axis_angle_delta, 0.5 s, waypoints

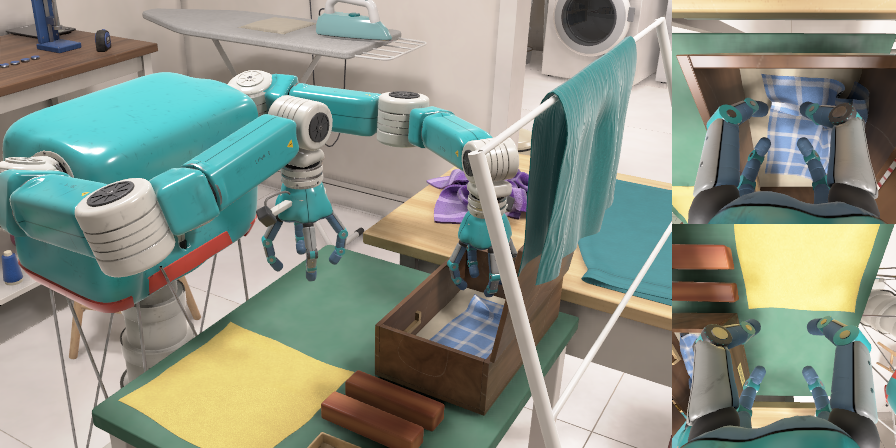R 424 -78 171, 2 0 -100, -69 72 -1, 69, tips 0 -42 123, 41 0 123, 0 41 123, -41 0 123. L 610 160 74, 0 1 -100, 72 69 1, 50, tips 0 32 123, 31 0 123, 0 -32 123, -32 0 123. Base. Camera 1025 -934 737, -48 76 -44, 85 53 -1

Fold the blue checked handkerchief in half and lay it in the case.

right position: -0.8 -0.3 -0.1; rotation: -0.29 0.96 0.00 1.0; gripper: 7.0; thumb: 0.0 0.0 0.0; index: 0.0 0.0 0.0; middle: 0.0 0.0 0.0; ring: 0.0 0.0 0.0
left position: 0.1 0.0 -0.6; rotation: -0.85 0.40 0.35 0.4; gripper: 5.0; thumb: 0.0 0.0 0.0; index: 0.0 0.0 0.0; middle: 0.0 0.0 0.0; ring: 0.0 0.0 0.0
base: 0.0 0.0 0.0
